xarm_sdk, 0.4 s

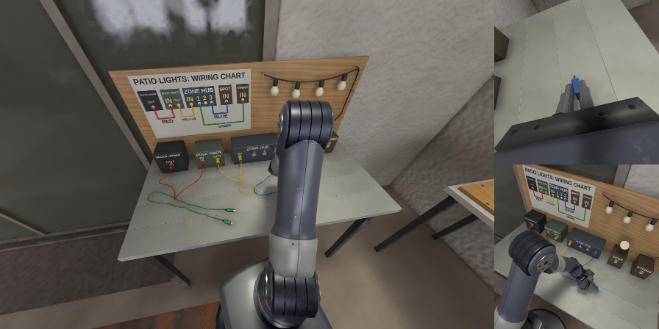R 388 -332 40, -11 -73 -67, -99 16 -1, 14. Camera 18 106 661, 67 -24 -70, -35 -94 -1
arm.set_servo_cartesian([388.4, -332.2, 39.7, -179.2, -47.6, -99.8])
arm.set_gripper_position(107)

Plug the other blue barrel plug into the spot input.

arm.set_servo_cartesian([413.4, -349.4, 64.0, -180.4, -46.6, -81.8])
arm.set_gripper_position(0)
